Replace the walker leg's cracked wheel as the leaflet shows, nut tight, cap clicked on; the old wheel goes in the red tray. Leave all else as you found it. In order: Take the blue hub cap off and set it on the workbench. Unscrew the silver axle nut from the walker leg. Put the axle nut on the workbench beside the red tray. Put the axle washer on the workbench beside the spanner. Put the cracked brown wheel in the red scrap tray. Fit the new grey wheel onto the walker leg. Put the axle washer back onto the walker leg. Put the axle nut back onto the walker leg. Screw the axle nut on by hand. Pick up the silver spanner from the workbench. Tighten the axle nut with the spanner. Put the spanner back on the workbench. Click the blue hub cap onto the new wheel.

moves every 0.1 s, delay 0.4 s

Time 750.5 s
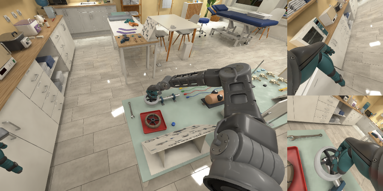C547 R513666408500600500422500562004t517532606i518558608m507544574r490541565e591570344 L396593276499600500586500449096t515512623i521394624m504394625r487393622e412580179 E440547

R501500499500508500500i500496499m500500497r500500497
R501501499500516500500i501496499m500500497
R501501499500520499500t501503499i501495498m500500497r500500497
R501501499500521499500t501504498m500500497r500501497
R501501499500521500500i501494497m500500497
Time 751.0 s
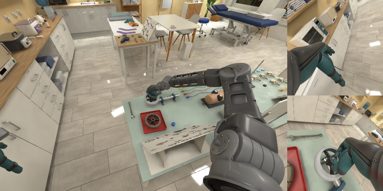C547 R513666407500600500423500564002t517534606i518558607m507544570r490541562e591570344 L396593276499600500586500449096t515512623i521394624m504394625r487393622e412580179 E440547

R501501499500526500500t501506497i501493496m500500497r500501498
R500500499501537500500i501492496m500501498r500501498
R500500499501547500500m500501498
R500500499501554500500r500501499
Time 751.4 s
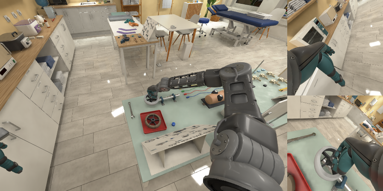C547 R513666407500600499444501583002t518534606i518558608m507544566r490541558e591570344 L396593276499600500586500449096t515512623i521394624m504394625r487393622e412580179 E440547

R500500499500557499500e475547504
R500500499500558499500
R499499499500558499500
R499500499500558499500
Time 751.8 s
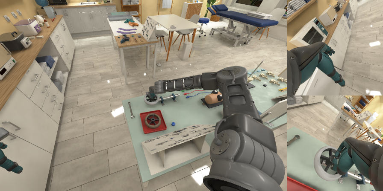C547 R514666407499600500496500600002t518534606i518558608m507545563r490542556e588580345 L396593276499600500586500449096t515512623i521394624m504394625r487393622e412580179 E440547

R499500499500552499500t500505498i501495497
R499500499499532499500t500501499i500498499
R500500500499512499500t500499500i500501500
Rt501496501i500503500
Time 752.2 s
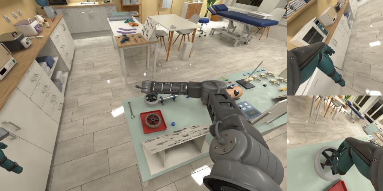C547 R514666406499600500572500570002t518534606i518557608m507545563r490543556e572599346 L396593276499600500586500449096t515512623i521394624m504394625r487393622e412580179 E440547

Rt501495500i500504500
hold
Rt500500499i499503500m500499503r500499502
Rt499501500m500499506r500499505
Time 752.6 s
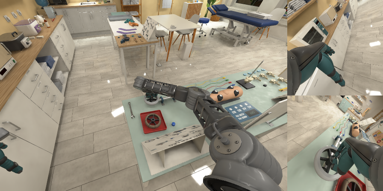C547 R514666406500600500593500537003t517533606i518558608m507545563r490543556e564604346 L396593276499600500586500449096t515512623i521394624m504394625r487393622e413580179 E440547

R500500500500495500500m500500506r500499505e505494502
R500500501500475501500m500500506r500499506
R501500502500454501500m500500505r500499505
R502500502500444500500m500500504r500499504
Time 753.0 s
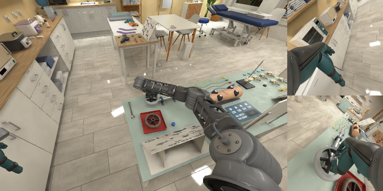C547 R514666406500600500593500537009t518529606i518562608m507544565r490542557e564604346 L396593276499600500586500449096t515512623i521394624m504394625r487393622e412580179 E440547

R500500501499442500500
R499500501499442501500
R500500501499443502500
R500500501499446502500
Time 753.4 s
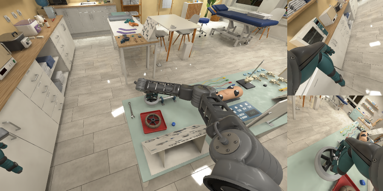C547 R514666406500600500568500573008t517530606i518563608m507544572r490541564e578594346 L396593276499600500586500449096t515512623i521394624m504394625r487393622e413580179 E440547

R499500501499450501500
R499500501500459501500
R500499501500470501500
R500499501499477501500
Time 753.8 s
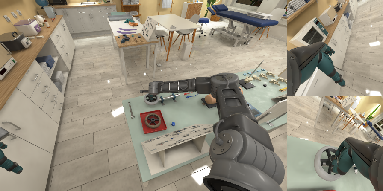C547 R514666407501600500492500600008t517530606i518563608m507544574r490540566e589576345 L396593276499600500586500449096t515512623i521394624m504394625r487393622e412580179 E440547

R499500501499480501500
R500500501500480501500
R500500500500481501500t500505500i501494499
R500499501500488501500
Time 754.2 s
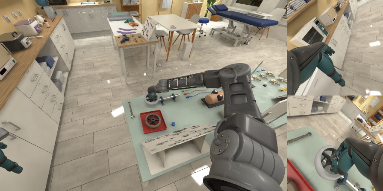C547 R513666407501600500442501582008t517530606i518563608m507544574r490540566e591570344 L396593276499600500586500449096t515512623i521394624m504394625r487393622e412580179 E440547

R499500500
Rt500501500i500501500
Rt500500499i500498499
Rt501503497i501494497m500500497r500500497
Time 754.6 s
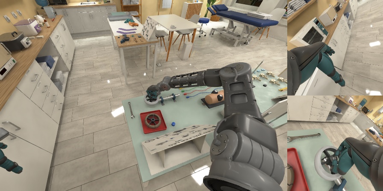C547 R513666407500600500423500563005t517532606i518560608m507544574r490540566e591570344 L396593276499600500586500449096t515512623i521394624m504394625r487393622e412580179 E440547

R500500500500502499500t501505497i501492496
R501500499500509499500m500500497r500500497
R501500499500516500500t501506498i501492497m500500497r500500497
R501500499500520500500m500500497
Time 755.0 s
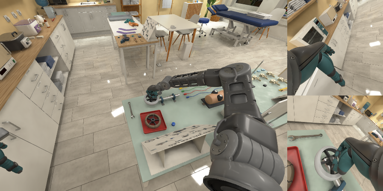C547 R513666407500600500422500562002t517534606i518559608m507544573r490540565e591570344 L396593276499600500586500449096t515512623i521394624m504394625r487393622e412580179 E440547

R501501499500521500500t501507498i502492496m500500497r500500497
R501501499501521500500m500500497r500501497
R501501499500526499500i502492495m500500497
R500501499500537499500m500500497r500501498
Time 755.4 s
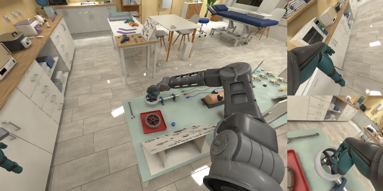C547 R513666407500600499435500576001t517534606i518558608m507544569r490540561e591569344 L396593276499600500586500449096t515512623i521394624m504394625r487393622e412580179 E440547

R500501499501547499500
R500500499501553500500m500501498r500501498
R500500499501556500500
R500500499500558499500e466550503
